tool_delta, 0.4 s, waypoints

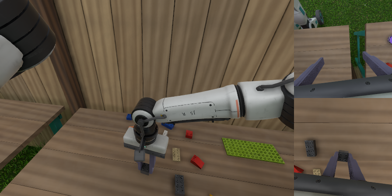R -4 487 276, 0 100 1, -95 0 31, 30. L -470 297 222, 0 100 0, -99 0 11, 128. Base. Camera 553, 0 56 83, 100 0 0

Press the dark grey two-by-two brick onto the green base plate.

R456429452501500528470 L500500500 B500500500
